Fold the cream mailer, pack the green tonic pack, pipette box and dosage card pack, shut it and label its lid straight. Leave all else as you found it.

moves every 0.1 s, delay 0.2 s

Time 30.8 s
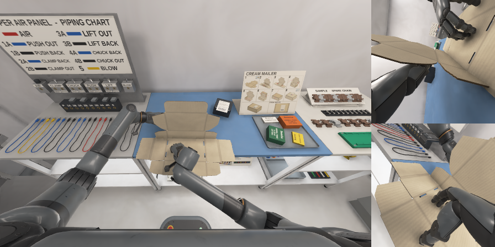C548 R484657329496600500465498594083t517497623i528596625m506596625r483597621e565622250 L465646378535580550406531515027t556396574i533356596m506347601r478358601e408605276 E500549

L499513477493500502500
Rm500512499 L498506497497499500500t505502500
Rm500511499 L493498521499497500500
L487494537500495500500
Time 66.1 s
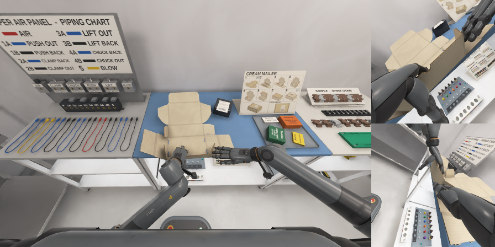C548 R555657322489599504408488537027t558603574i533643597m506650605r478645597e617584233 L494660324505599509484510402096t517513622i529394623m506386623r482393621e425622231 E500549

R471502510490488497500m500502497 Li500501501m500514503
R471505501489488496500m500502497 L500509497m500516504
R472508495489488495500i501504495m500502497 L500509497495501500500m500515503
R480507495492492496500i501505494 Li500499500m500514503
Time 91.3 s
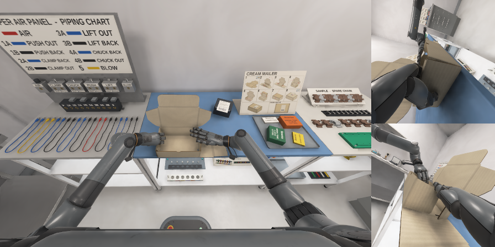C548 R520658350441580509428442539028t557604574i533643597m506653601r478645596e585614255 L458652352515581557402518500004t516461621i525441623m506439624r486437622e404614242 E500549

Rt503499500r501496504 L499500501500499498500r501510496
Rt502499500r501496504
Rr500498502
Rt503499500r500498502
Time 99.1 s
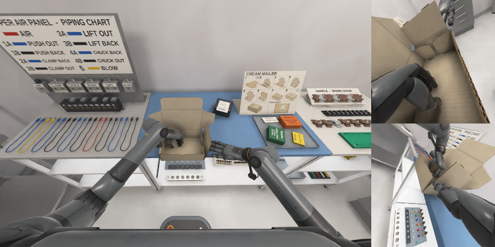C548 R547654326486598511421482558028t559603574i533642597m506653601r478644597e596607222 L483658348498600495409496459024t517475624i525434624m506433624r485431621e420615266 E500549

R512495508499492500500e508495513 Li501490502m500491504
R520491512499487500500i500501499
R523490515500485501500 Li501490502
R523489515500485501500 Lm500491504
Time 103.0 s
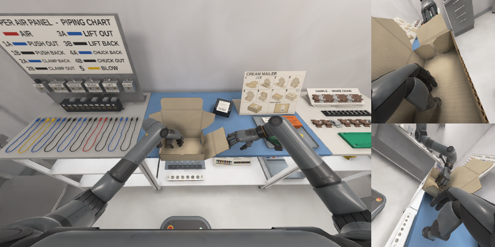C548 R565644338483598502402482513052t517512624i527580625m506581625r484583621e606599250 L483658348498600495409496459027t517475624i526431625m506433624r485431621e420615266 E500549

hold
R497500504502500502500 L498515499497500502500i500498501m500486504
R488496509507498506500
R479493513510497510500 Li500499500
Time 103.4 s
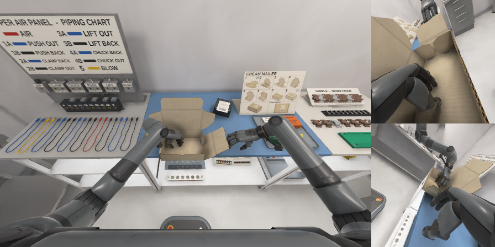C548 R565644338482598503402482513054t517511624i527582625m506582625r484583621e606599250 L483658348498600495409496459027t517475624i526431625m506432624r485431621e420615266 E500549

R476493515511497511500
R475493514511497511500
R472492514512498511500
R469490513511500508500
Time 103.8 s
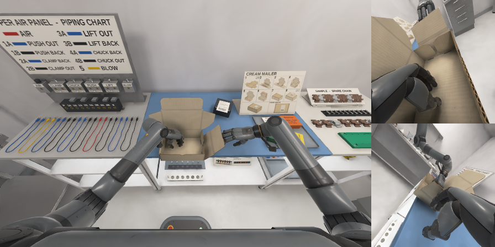C548 R555641343468593517406467505054t517511624i527582625m506582625r484583621e602602250 L483658348498600495409496459026t517475624i525431625m506432624r485431621e420615266 E500549

R465490510509502504500 Lm500485505
R464490507508504500500t500501500i500499500m500499500r500498500
R464491505508504498500t500506500i500497500m500498500
R466494502509504496500t500510499i500495499m500498499r500499500 Li500499501
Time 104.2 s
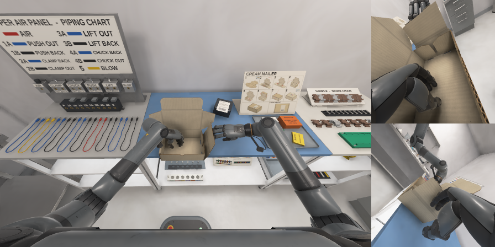C548 R539635348460586533409458500054t517511624i527582625m506582625r484582621e596608249 L483658348498600495409496459026t517475624i525431625m506432624r485431621e420615266 E500549

R469500501509504493500t500499500i500500499m500501500 Lm500484505
R472505500509503490500t500496500i500502500 Li500500501
R476511500508503489500
R479517501507502490500i501508501 Lm500484504
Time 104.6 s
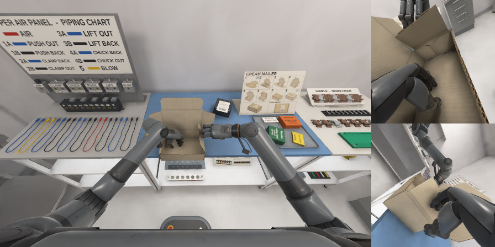C548 R527633348469584545406466500046t517516624i526576624m506581624r484581621e594610247 L483658349498600495409496459026t517475624i525431625m506432625r485431621e420615266 E500549

R485521501506501490500i501509501
R490523501505501490500t500501500m500498500r500499500 Li500500499
R494523501503501491500i500503501
R498521502502500491500t500504500i500496500m500496500r500496500
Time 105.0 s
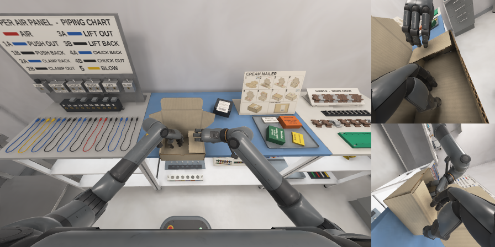C548 R520639348484582555402481500052t517513624i527581624m506581624r484581621e591612246 L483658349498600495409496459027t517475624i525431625m506432625r485431621e420615266 E500549

R501519502501500492500i500496500
R502517503500500493500t500505500i500498500m500499500r500497500
R503514503499500493500t500505500i500499500r500498500 Li500501501
R503511503499500493500t500506499i500496500m500498500r500497500
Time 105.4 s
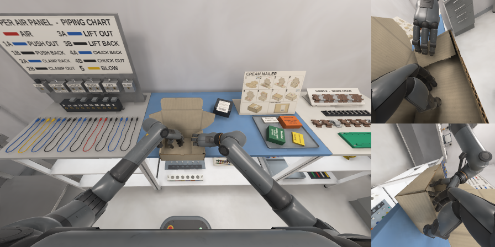C548 R519647347494581558400492500047t517516624i527581625m506577624r485578621e588614245 L483658349498600495409496459027t517475624i526431624m506432624r485431621e420615266 E500549

R503510503500500494500t500505499r500496500 Lm500485505
R502508503500500495500t500504500i500495500m500497500 Li500502500m500485505
R502507503499500496500t500503500i500496500m500497500r500497500
R502506503499500497500t500503500i500496500m500497500r500497500
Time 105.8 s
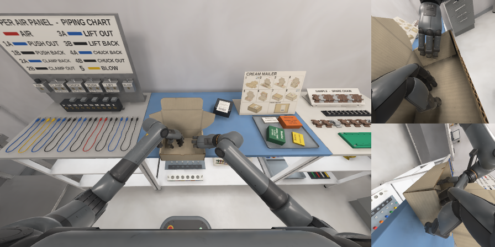C548 R521651348502582558400503500038t517523623i526579625m506575624r485574621e588614247 L483658349498600495409496459027t517475624i526431625m506431624r485431621e420615266 E500549

R503504503t500504499i500495499m500497499r500497500
R503503503t500505499i500494499m500497499r500497500
R503502503500500500500t500505499i500494499m500497499 Li500502500
R503501502t500505499i500494499m500497500
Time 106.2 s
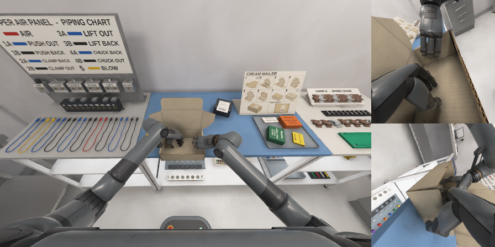C548 R521652348504582557400505500031t517527623i526576624m506573624r485570621e588614247 L483658348498600495409496459027t517475624i525431625m506432624r485431621e420615266 E500549

Rt501504499i499493499m500496500r500499500
Rt501504499i499492499r500499500 Li500503500
Rt500505499i499491499m500495499r500498500
R502502503t500505499i499491499m500495499 Lm500485505
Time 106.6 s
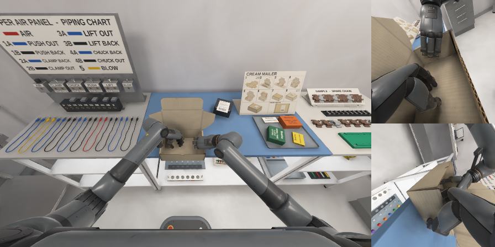C548 R522652347504582557400505500024t518532621i526575624m506571624r485569621e588614247 L483658348498600495409496459027t517475624i525431625m506432624r485431621e420615266 E500549

Rt500505499i499491499m500495499r500498500 Li500503499
Rt501506499i499490499m500494499
Rt501508498i499489498r500498500
Rt501509497i499488497m500493498 Li500499500
Rt501511497i499487497m500492498r500498500
Rt501512496i499487497
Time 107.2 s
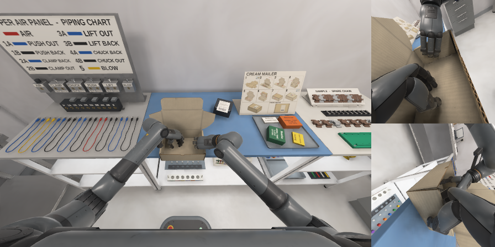C548 R521652347504582557400505500020t518535621i526573625m506569625r486566621e588614247 L483658349498600495409496459025t517475624i525434624m506432624r485431621e420615266 E500549

Ri499486497 Li500499500
Rt501513495r500497499
Rt502514495i499485497m500492498
Rt502515494m500491497
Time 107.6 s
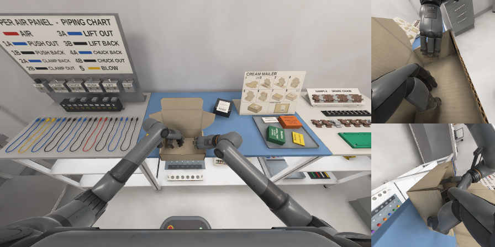C548 R521652347504582557400505500019t518535621i526573625m506569625r486565621e588614247 L483658348498600495409496459026t517475624i525433624m506432624r485431621e420615266 E500549

Rt502516494i499484496
Rt502517493
hold
Rt502519493i499483496m500491497r500497499
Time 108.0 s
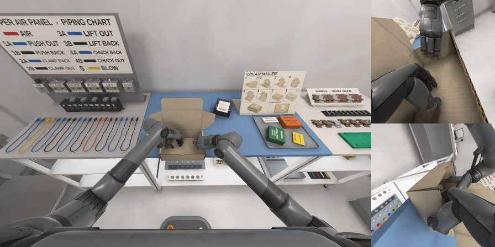C548 R521652347503582557400505500018t518536621i526572625m506569625r486564621e588614247 L483658348498600495409496459026t517475624i525432624m506432624r485431621e420615266 E500549

Lm500485506
R503501503500500504500t502519492i499483496m500490497
R504500503500500508500
R503499503500501510500t503519492i499485496m500490497e503500493
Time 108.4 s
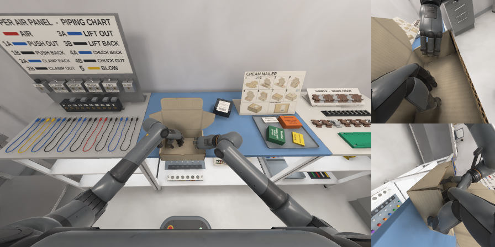C548 R522652347504582557400505500015t518537621i526570625m506567624r486564620e588614247 L483658349498600495409496459026t517475624i525432624m506432624r485431621e420615266 E500549

R503499503500501510500
R502498503500500511500 Lm500483506
R502497503500500511500t503517493m500492498r500495499
R502497503500501511500
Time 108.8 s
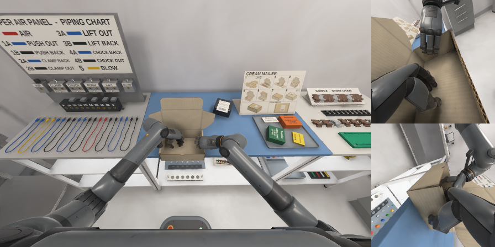C548 R522652347493582557400492500005t518541620i525562623m506563624r486564620e589613244 L483658348498600495409496459026t517475624i525432624m506433624r485431621e420615266 E500549

R502496503500501510500m500491497r500493498
R502496503500500507500t503518492m500490496 Lm500482506
Rr501491497
Rt503519492i500493498
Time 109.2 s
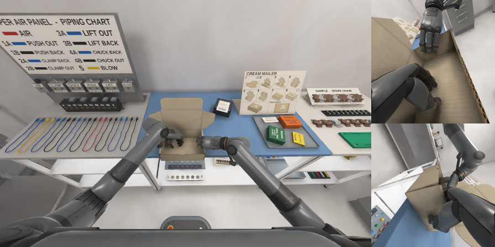C548 R523651347480580557403476499005t517541621i525561623m506563625r486566622e592612242 L483658348498600495409496459026t517475624i525432624m506433624r485431621e420615266 E500549

hold
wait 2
R500501503501501500500t503517493i500494498r500493497
R500506503501501498500t503513495i500496499m500491496r500493498
R500510503500501497500t503511496i500498500m500492497r500492497 Lm500482505
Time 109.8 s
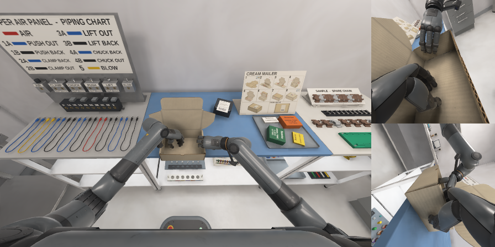C548 R523651347479580556403475499004t517541621i525561623m506563625r486566622e592612242 L483658348498600495409496459026t517475624i525432624m506432624r485431621e420615266 E500549

R499514503499501497500t503508497i500499500 Lm500482505
R499518504499500497500t503507498m500493497r500493498
R500520504499500497500t503507498i500499500r500495498e493504500
R500519503499500496500t503507498i501500500m500495498r500496499
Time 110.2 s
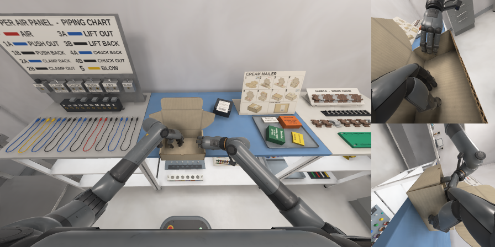C548 R523653348482579558402479499005t516541621i525561624m506563625r486565621e592612244 L483658349497600496409496459027t517475624i525432624m506431625r485431621e420615267 E500549

R500522503498500496500t501506498i500496499r500499500 Lm500484505
R500522503
R501521503499501498500i500497499
Rm500496499 Lm500486505
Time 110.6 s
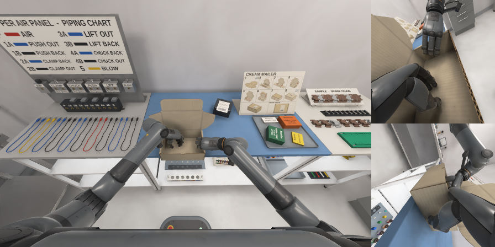C548 R522655349485581557402483498005t516539622i525560624m506562624r486565621e590613246 L483658349497600496409496459027t517475624i525432624m506430625r485431621e420615267 E500549

hold
Rt502506499
Lm500486505
R501519503 Lm500487505
R501512503 L499513499
R502505504 L500512500
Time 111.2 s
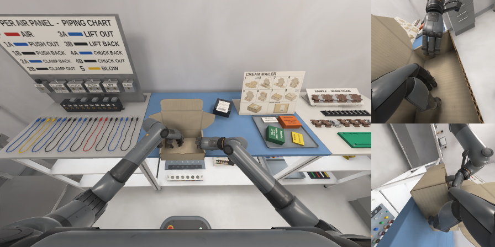C548 R522655349485581556402482499006t515539622i525560623m506562625r486565621e590613246 L483658349497600496409496458027t517475624i525432624m506430625r485431621e420615267 E500549

R506504507 L505511503
R513504510502502499500 L511511507496501502500m500487505
R524504514i500496499m500494498 L521511512497502501500
R533505517501503499500r500497499 L529511517497503501500m500484505
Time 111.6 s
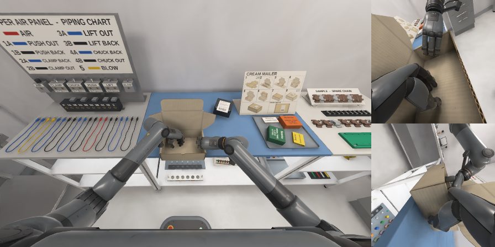C548 R524655349486581556401484499006t516540622i525561624m506563625r486565621e591613244 L485658349497600495409495459025t517475624i525432624m506433625r485431621e421615267 E500549

R538505519501504500500 L534511519497504502500
R538505519500504500500e507495503 L535511519498503501500m500483505
R537505518500504499500 L534511519498503501500m500482505e521486528
R536505518t501505498 L533511518498503501500e516479532
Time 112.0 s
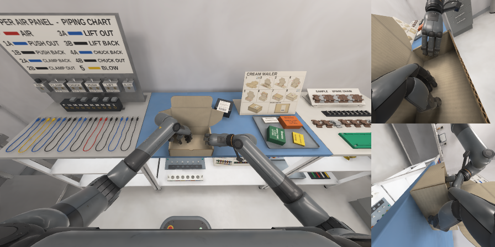C548 R536655354487581557401483502006t516540622i525561624m506563625r486566621e595610246 L497658356496600494407494463025t517475624i525432624m506434625r485431621e429613276 E500549

R534505519501503499500 L531511518498503501500m500481505e515475532
R532505518501504499500 L529511518e518476529
R526505514 L522511514498501501500m500480505e519482520
R519505510 L515511509498501501500
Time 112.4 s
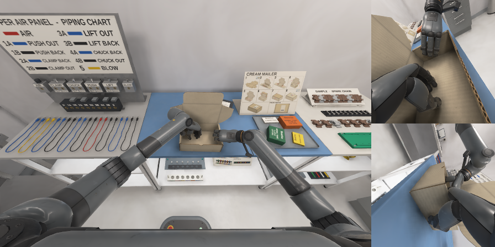C548 R550655361490581558402483506006t516540622i525561624m506563625r486565621e598607249 L511658364496600495406494467025t517475624i525432624m506434624r485431621e437604289 E500549

R511505507t500505498 L507512505498501500500m500480505
L502513501
Lm500480505
R503505503 Li500499501
